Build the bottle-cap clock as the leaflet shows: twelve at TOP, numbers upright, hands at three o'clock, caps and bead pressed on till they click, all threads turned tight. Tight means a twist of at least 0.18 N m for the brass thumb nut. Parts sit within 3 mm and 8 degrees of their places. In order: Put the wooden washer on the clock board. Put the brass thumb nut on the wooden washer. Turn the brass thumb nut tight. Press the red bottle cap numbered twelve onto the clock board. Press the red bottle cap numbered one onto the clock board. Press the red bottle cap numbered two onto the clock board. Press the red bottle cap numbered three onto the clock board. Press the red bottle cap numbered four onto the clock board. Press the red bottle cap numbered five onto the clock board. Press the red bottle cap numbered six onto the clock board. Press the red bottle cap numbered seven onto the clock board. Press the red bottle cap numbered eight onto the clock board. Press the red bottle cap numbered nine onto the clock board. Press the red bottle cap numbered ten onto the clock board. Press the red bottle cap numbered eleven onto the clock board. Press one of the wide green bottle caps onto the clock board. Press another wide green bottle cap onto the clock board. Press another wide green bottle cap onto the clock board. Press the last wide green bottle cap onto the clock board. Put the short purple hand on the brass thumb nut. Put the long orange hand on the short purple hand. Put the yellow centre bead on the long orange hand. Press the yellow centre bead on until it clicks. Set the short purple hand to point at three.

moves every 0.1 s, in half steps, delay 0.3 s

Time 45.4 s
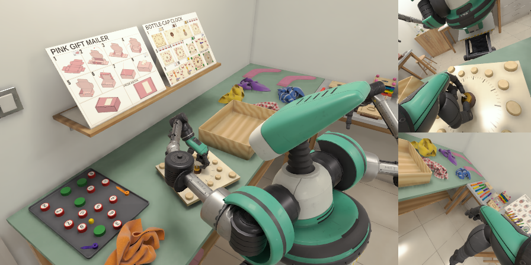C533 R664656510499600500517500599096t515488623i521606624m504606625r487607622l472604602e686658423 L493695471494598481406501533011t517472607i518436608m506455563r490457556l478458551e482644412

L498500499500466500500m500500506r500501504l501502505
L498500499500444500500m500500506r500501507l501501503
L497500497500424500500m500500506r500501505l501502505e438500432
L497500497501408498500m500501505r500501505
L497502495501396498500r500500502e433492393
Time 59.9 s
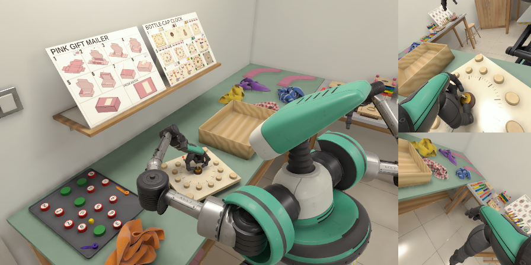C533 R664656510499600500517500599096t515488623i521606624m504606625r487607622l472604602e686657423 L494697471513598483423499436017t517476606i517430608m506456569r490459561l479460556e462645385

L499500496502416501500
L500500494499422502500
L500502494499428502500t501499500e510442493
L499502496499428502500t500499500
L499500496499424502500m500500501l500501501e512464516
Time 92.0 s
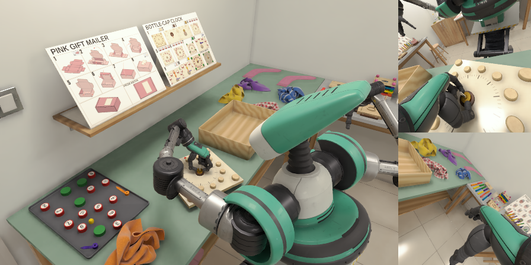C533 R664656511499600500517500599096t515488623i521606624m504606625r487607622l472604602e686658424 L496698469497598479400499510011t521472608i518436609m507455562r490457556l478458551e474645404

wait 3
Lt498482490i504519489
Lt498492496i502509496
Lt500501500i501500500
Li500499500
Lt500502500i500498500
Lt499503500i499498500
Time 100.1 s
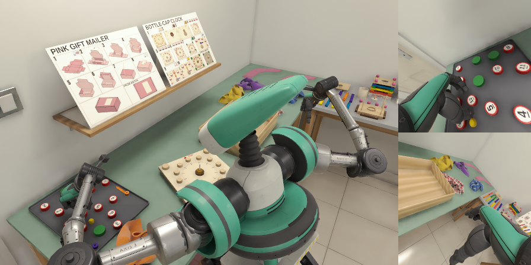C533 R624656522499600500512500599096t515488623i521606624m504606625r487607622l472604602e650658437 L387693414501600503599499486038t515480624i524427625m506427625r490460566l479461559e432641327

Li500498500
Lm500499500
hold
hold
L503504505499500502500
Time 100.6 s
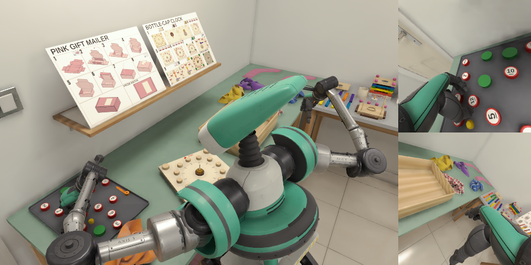C533 R624656522499600500512500599096t515488623i521606624m504606625r487607622l472604602e650658437 L386696413501600500600499505037t515479625i524427626m506427626r490460566l479461560e430640331

L505510510499498502500
L506516508
L501518502
L501516498
L501514498
L500512500
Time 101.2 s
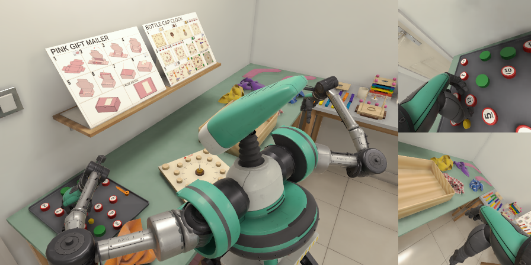C533 R624656522499600500512500599096t515488623i521606624m504606625r487607622l472604602e650658437 L387698414500600500600500506037t515479625i524427625m506427626r490460566l479461560e429640333

L500508500
L500504500
hold
hold
hold
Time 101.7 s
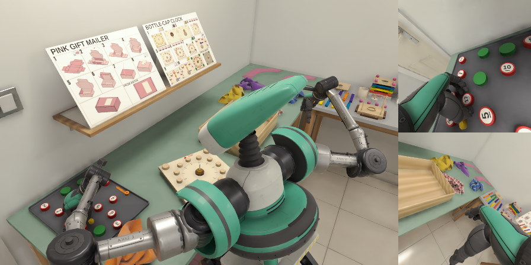C533 R624656522499600500512500599096t515488623i521606624m504606625r487607622l472604602e650658437 L387701414500600500600500506037t515479625i524427625m506427626r490460566l479461560e429641333

Lt500494500i500505500m500506500
hold
Lt500494500i500505500m500506500
Lt500495500i500505500m500506500
Lt500500499i500505500m500506500
Lt500491498i499504499m500504498r500500499l500500499
Lt502480494i499507497m500507496r500500497l500500497
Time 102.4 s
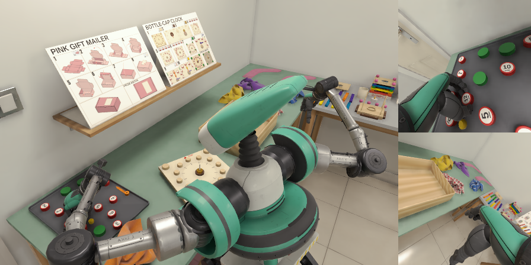C533 R624656522499600500512500599096t515488623i521606624m504606625r487607622l472604602e650658437 L387702414500600500600500506027t515474625i524432625m506432626r490460566l479461560e429641333

Lt503471490i498510496m500510494
L500494500t503474491r500500497l500500497
L500484500i498512497m499512496r500500497
L507470504500508500500t502476492r500500497l501499498
L516456511500520500500m499512495r500500497l501499498
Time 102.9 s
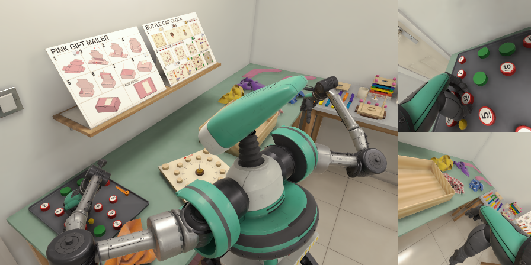C533 R624656522499600500512500599096t515488623i521606624m504606625r487607622l472604602e650658437 L387702414500600500600500506023t515472624i524434625m506435625r490460564l479461557e429641333

L533452524500536500500
L556460543500552500500i499513496r500499497l500500498
L579472560500560500500
L594482571500564500500l500500498e494486513
L603490575500564500500r499499498l500499498e491482524
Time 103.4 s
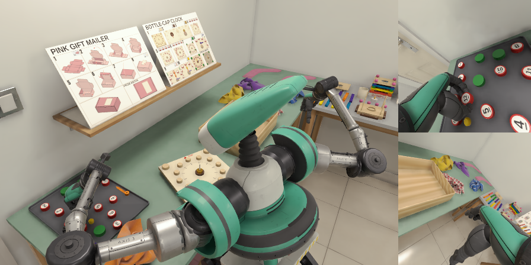C533 R624656522499600500512500599096t515488623i521606624m504606625r487607622l472604602e650658437 L390693417500600500600500491022t515472624i523434625m506435625r490460560l479460554e430640331

L605492578501564498500
L603494577501564498500
L603494577501564498500m500511496r500498499
L602494579501564498500e486484563
L602494579501564498500e488482569
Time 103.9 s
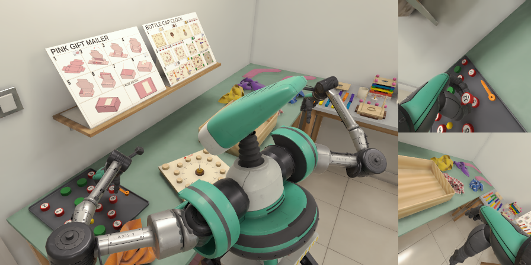C533 R624656522499600500512500599096t515488623i521606624m504606625r487607622l472604602e650658437 L417688438499600499575500433022t515472624i524434625m506435625r490459556l478459551e428636339

L604494580502562499500e492484579
L604496580503562497500e495486582
L602494579501564496500e501490592
L602492579501564498500e506494595
L600496579501564498500e513504601
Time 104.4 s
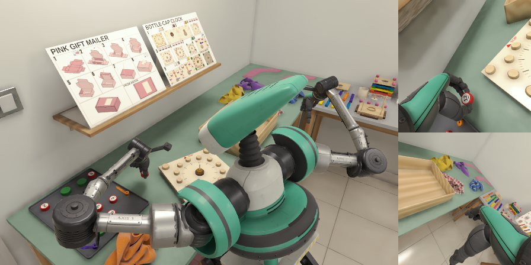C533 R624656522499600500512500599096t515488623i521606624m504606625r487607622l472604602e650658437 L442687458499600499530500405022t515472624i525434625m506435625r490457556l478459551e425633354

L595496575502564499500e519510599
L585502566502564499500e523520594
L573506558502564499500e526530584
L555514547501558498500e525540572
L539518532501550496500e522538554
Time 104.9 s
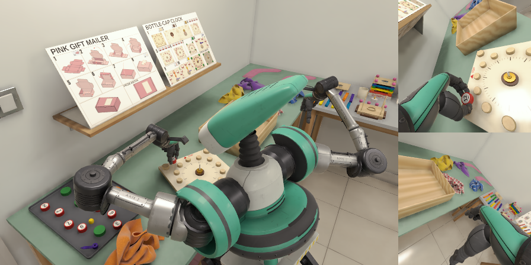C533 R624656522499600500512500599096t515488623i521606624m504606625r487607622l472604602e650658437 L468686479499600499472499404022t515472624i525434625m506435625r490457556l478459551e428632380

L522520517503540497500e515532534
L509514507502528499500
L502506501502516501500
L501506498
hold
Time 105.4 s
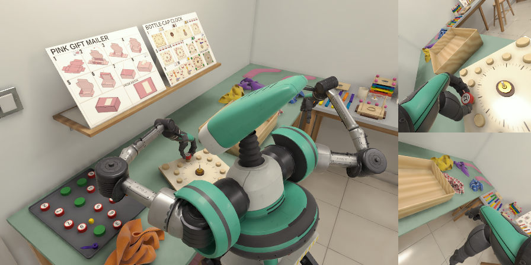C533 R624656522499600500512500599096t515488623i521606624m504606625r487607622l472604602e650658437 L482690489500600500429500430022t515472624i525434625m506435625r490457556l478459551e434640397

hold
L500500500
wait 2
L499502502498496499500
L499504504498492499500
L499508504500492500500
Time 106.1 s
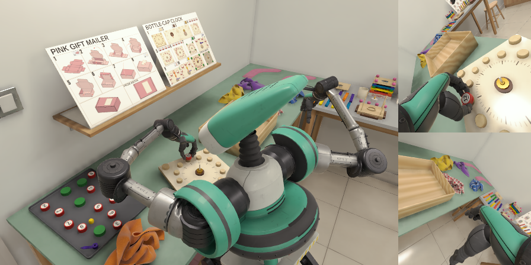C533 R624656522499600500512500599096t515488623i521606624m504606625r487607622l472604602e650658437 L482691489500600500424500435022t515472624i525434625m506435625r490457556l478459551e435642398

L499510502t503476492i497513496
L498510499
L500510500
L500512500
L500512500
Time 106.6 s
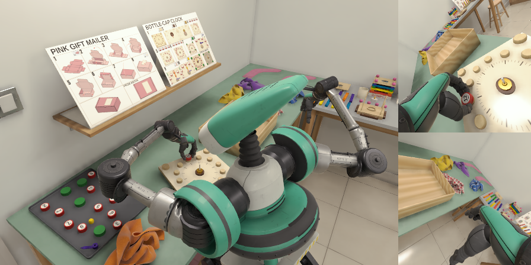C533 R624656522499600500512500599096t515488623i521606624m504606625r487607622l472604602e650658437 L482693490500600500427500431022t515472624i524434625m506435625r490457556l478459551e435642398

L500510500
L500512500
L500516500
L500520500
L500522500
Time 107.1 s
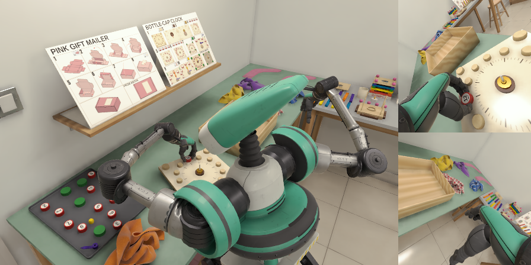C533 R624656522499600500512500599096t515488623i521606624m504606625r487607622l472604602e650658437 L482695490500600500427500431022t516472624i523434625m506435625r490457556l478459551e435644398

L499500502500500500500
hold
hold
L500502500500500500500
hold
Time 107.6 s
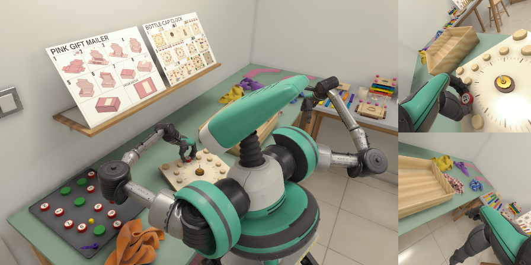C533 R624656522499600500512500599096t515488623i521606624m504606625r487607622l472604602e650658437 L482695490500600500427500431022t516472624i523434625m506435625r490457556l478459551e435644398

hold
Lt501478493i499510497m500509496
L499500502498500501500t500491498i500504499m500504499
L499492502t500501500i500499500m500499500
L498480499t500501500
L492462491500498500500t500501500i499498500m500499500
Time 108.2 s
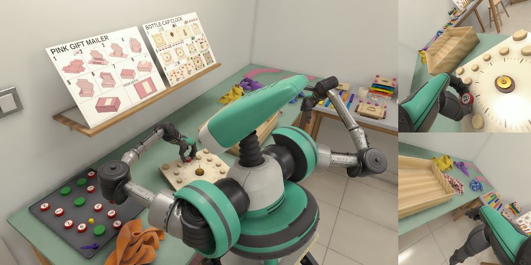C533 R624656522499600500512500599096t515488623i521606624m504606625r487607622l472604602e650658437 L482695490500600500427500431022t516472624i523434625m506435625r490457556l478459551e435644398

L483448480500494500500t500501500i499498500m500498500
L464454458500492500500t500504500i500496500m500495500r500501501l500501501e476474452
L443466438500490500500t500505500m500494500r500501502l501503503e466480424
L425482420501488498500i501497500r500502506l500502505e462494402
L414494409501488498500r500501504e467504391
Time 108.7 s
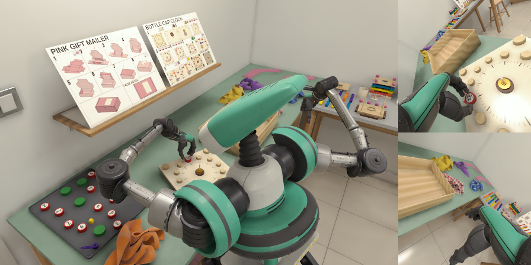C533 R624656522499600500512500599096t515488623i521606624m504606625r487607622l472604602e650658437 L480688488500600499429499430027t516475624i523432625m506433625r490457556l478459551e434641396

L409502405498488499500t499501500i500499500l500500502e475508383
L406506408498490499500r500502503l500499503e486512390
L402508414498490499500r500502503e494514396
L397508416498488499500r500501503e503512403
L393506422498488499500l501500501e508510413
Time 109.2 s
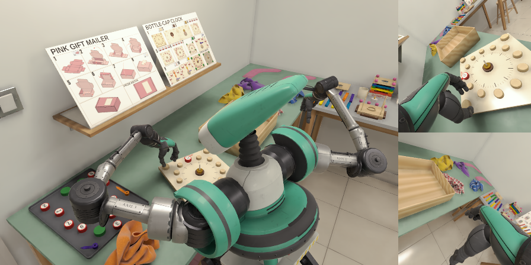C533 R624656522499600500512500599096t515488623i521606624m504606625r487607622l472604602e650658437 L460684467500600500437500423037t515479624i524427625m506427625r490459561l478461556e425639370

L390506425500490500500r500499502e512508429
L389508431498490499500e513508439
L385504436500488500500l500501501e511504453
L382508441499488502500e509504469
L378506446498488501500e504504487
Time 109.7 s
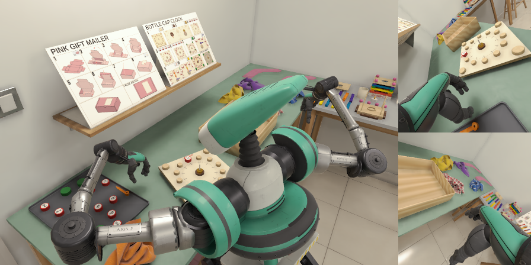C533 R624656522499600500512500599096t515488623i521606624m504606625r487607622l472604602e650658437 L433686445500600500445500417037t515480624i524427625m506427625r490460565l479460559e426642345

L377502450499488502500
L376508452499488502500
L373506457499488502500
L376508460499488502500
L387514466499488502500e488498549
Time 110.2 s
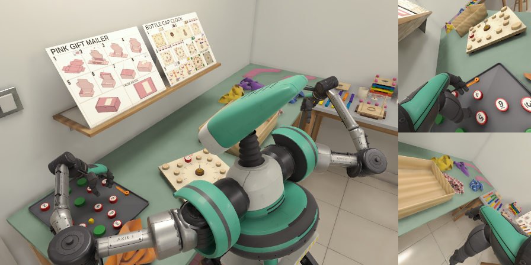C533 R624656522499600500512500599096t515488623i521606624m504606625r487607622l472604602e650658437 L398687427500600500455500410037t515480624i524427625m506427625r490460566l478461559e427644338

L402516472499490502500e490496555
L427520479499490504500
L450524486498490501500
L473520494498492501500
L489516501499494502500
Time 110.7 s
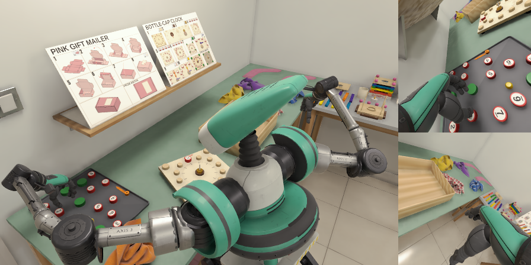C533 R624656522499600500512500599096t515488623i521606624m504606625r487607622l472604602e650658437 L371690417501600500464500407037t515480624i524427625m506427625r490460566l478461559e425644348

L498510501
L500504500
L500502500500498500500
hold
hold
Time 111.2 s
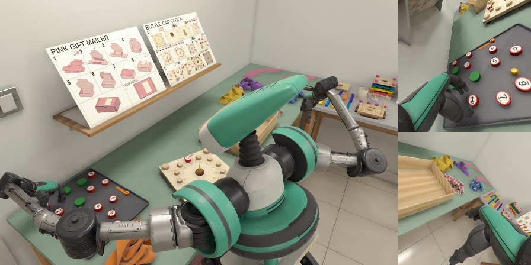C533 R624656522499600500512500599096t515488623i521606624m504606625r487607622l472604602e650658437 L364695415500600499470499405037t515480624i524427625m506427625r490460566l478461559e424646353

hold
L502512499
L504526499502502501500
L504530499
L502524501
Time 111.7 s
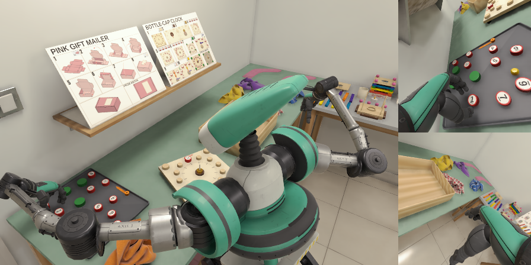C533 R624656522499600500512500599096t515488623i521606624m504606625r487607622l472604602e650658437 L364696415500600499471499404037t515480624i524427625m506427625r490460566l478461559e424646353

L500516500
L500510500
L500506500
hold
hold
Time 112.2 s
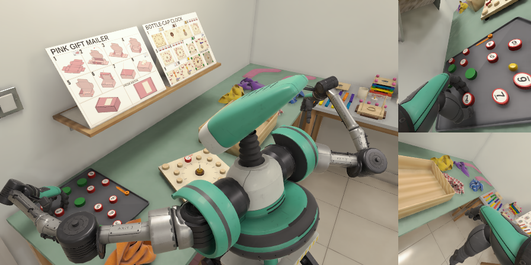C533 R624656522499600500512500599096t515488623i521606624m504606625r487607622l472604602e650658437 L364702415500600500470500405037t515480624i524427625m506427625r490460566l478461559e424648352

hold
Lt500495500i500505500m500505500
hold
Lt500495500i500505500m500505500
Lt500496500i500505500m500505500
Lt500496500i500505500m501505500
Lt500501500i500499500m501505500
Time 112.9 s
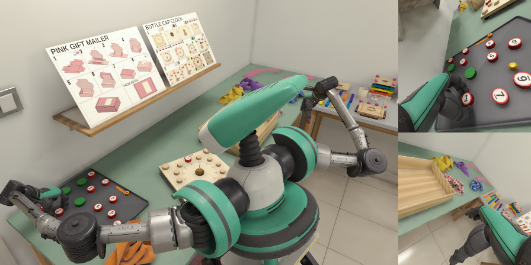C533 R624656522499600500512500599096t515488623i521606624m504606625r487607622l472604602e650658437 L364703415500600500470500405030t515476624i524431625m506431625r490460566l478461559e424649352

Lt501495499i500503499m500502499
Lt502484496i499507498m499505497r500500498l501499498
Lt502479494i499510497m499507496r500500497
Lr500500497l501500497
L501492498i498511497m500507498r500500497l500500498
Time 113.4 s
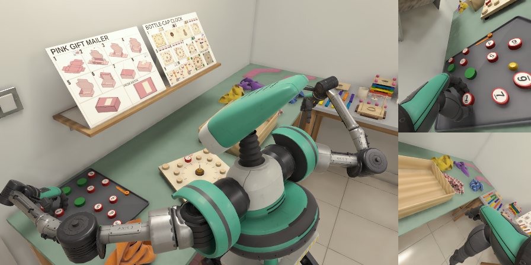C533 R624656522499600500512500599096t515488623i521606624m504606625r487607622l472604602e650658437 L364703415500600500470500405026t515476625i524433625m507436626r490460566l478461559e424649352

L501482498r500500497l500500498
L505470504500496500500t502482495i498512497r500500497l500500498
L516456511500490500500
L538454521500484500500m500507497r500499497l500499498
L565460535500476500500
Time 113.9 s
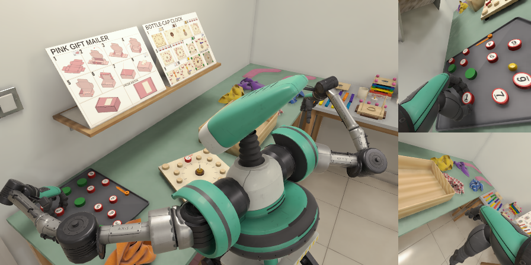C533 R624656522499600500512500599096t515488623i521606624m504606625r487607622l472604602e650658437 L364701415500600500470500405022t515472624i524433625m506437625r490460561l479460556e425648352

L586472548501472498500t502480494r500499498l500499498e515484440
L599482555501472498500t502477493i498513496m500508497r499499498l500499498e514484452
L604490557501472498500t503475491i497515495m500510496
L606494559501472498500r500499499
L604492559501472498500r500498499
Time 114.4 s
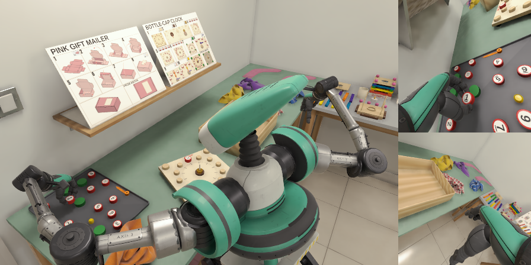C533 R624656522499600500512500599096t515488623i521606624m504606625r487607622l472604602e650658437 L376691422499600500487500401022t515472624i524434626m506437625r490459558l478459553e427644340

L604494559501472498500t503476492
L604494559501472498500
L604494559501472498500
L604494559499470498500e486484548
L604494559498470499500e485478566
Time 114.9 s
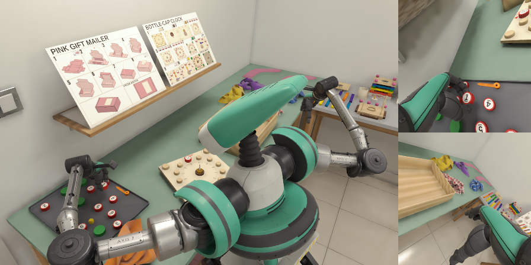C533 R624656522499600500512500599096t515488623i521606624m504606625r487607622l472604602e650658437 L403689439499600500513500401021t514472624i524434625m506437625r490457556l478459551e428643335

L602494558500470500500
L602496558500470500500
L600496558498470499500
L600494558498472499500e506482618
L600494558499472502500e517478623
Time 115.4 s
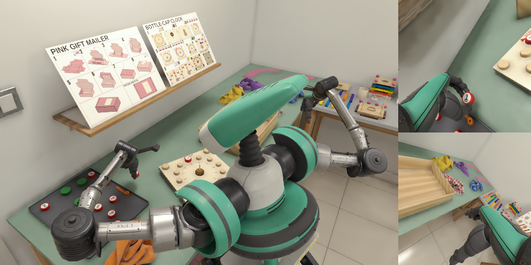C533 R624656522499600500512500599096t515488623i521606624m504606625r487607622l472604602e650658437 L434687457500600500542501409021t514472624i524434625m506437625r490457556l478459551e424639355

L599494560499470502500e530480629
L601494560499470502500e542484629
L601494560500470500500e557486627
L599494560502472501500e570488620
L597496559501472502500e580494612
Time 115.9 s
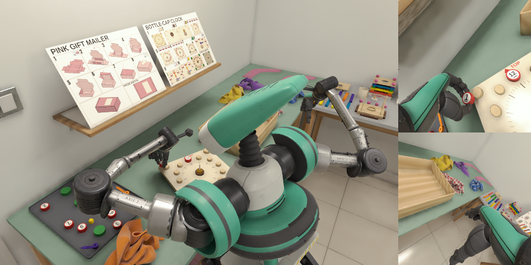C533 R624656522499600500512500599096t515488623i521606624m504606625r487607622l472604602e650658437 L458685472500600500563500422021t514472624i524434625m506437625r490457556l478459551e428635381

L591502553501472502500e586500599
L580508546500472500500e585504582
L562514537502474501500
L541520524502476501500
L521518514502482501500
